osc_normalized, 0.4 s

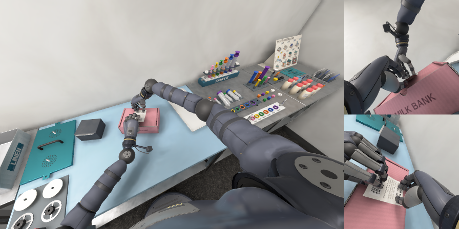R 667 5 955, 0 -1 -100, 50 87 -1, 24, tips 15 27 124, 21 65 125, 4 67 125, -12 67 122, -28 69 109. L 587 26 967, 84 -24 -48, -45 19 -87, 17, tips 15 -28 125, 21 -60 126, 4 -60 126, -13 -61 122, -28 -63 109. Base. Head -19 50. Camera 121 -26 1507, 61 -21 -76, -33 -94 0

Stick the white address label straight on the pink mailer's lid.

[0.000, 0.000, 0.000, 0.000, 0.000, 0.000, 0.39, 0.000, 0.000, 0.000, 0.000, 0.007, 0.001, 0.000, 0.000, 0.000, 0.000, 0.000, 0.000, 0.000, 0.000, 0.000, -0.090, 0.032, 0.015, 0.000, 0.000, 0.000, 0.68, 0.001, -0.013, 0.000, 0.000, 0.000, 0.000, 0.000, 0.000, 0.000, 0.000, 0.000, 0.000, 0.000, 0.000, 0.000, 0.000, 0.000, 0.000, 0.000, 0.000]
